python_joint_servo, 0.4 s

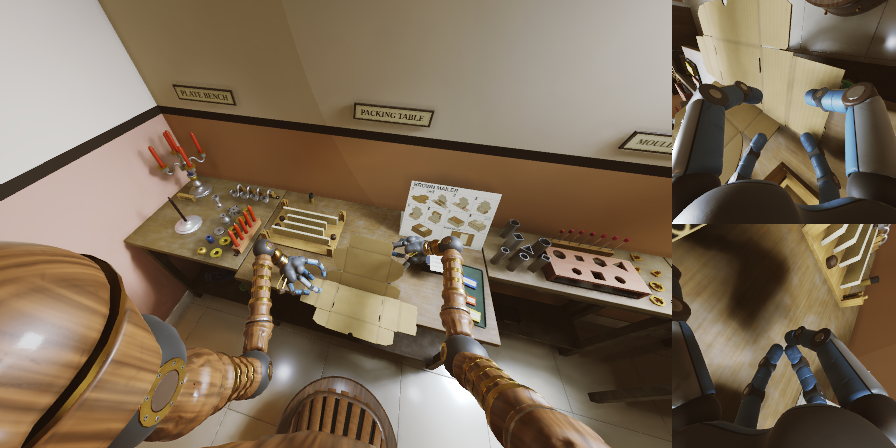R joints 8 25 -6 63 49 -79 -8, 772 -95 850, 21 70 -68, 98 -9 20, 146, tips 0 -151 153, 15 0 179, 0 15 179, -15 0 179. L joints 9 3 13 91 41 -106 -57, 538 225 824, 3 -67 -74, -73 49 -47, 86, tips 0 52 178, 54 0 179, 0 -53 179, -52 1 179. Torso joints 512. Base. Camera 108 18 1755, 64 16 -75, 24 -97 0
right.servo_j([0.144, 0.432, -0.101, 1.101, 0.854, -1.373, -0.146])
right.gripper.move(0.146)
right.move_thumb(0.000, -0.151, 0.153)
right.move_index(0.015, 0.000, 0.179)
right.move_middle(0.000, 0.015, 0.179)
right.move_ring(-0.015, 0.000, 0.179)
left.servo_j([0.150, 0.060, 0.235, 1.580, 0.708, -1.853, -0.990])
left.gripper.move(0.086)
left.move_thumb(0.000, 0.052, 0.178)
left.move_index(0.054, 0.000, 0.179)
left.move_middle(0.000, -0.053, 0.179)
left.move_ring(-0.052, 0.001, 0.179)
torso.move(0.512)
base.move(0.000, 0.000, 0.000)

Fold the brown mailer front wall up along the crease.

right.servo_j([0.143, 0.435, -0.102, 1.097, 0.854, -1.372, -0.145])
right.gripper.move(0.121)
right.move_thumb(0.000, -0.122, 0.174)
left.servo_j([0.152, 0.058, 0.237, 1.539, 0.727, -1.828, -1.016])
left.gripper.move(0.104)
left.move_thumb(0.000, 0.070, 0.181)
left.move_index(0.054, 0.000, 0.178)
left.move_ring(-0.079, 0.004, 0.182)
torso.move(0.511)
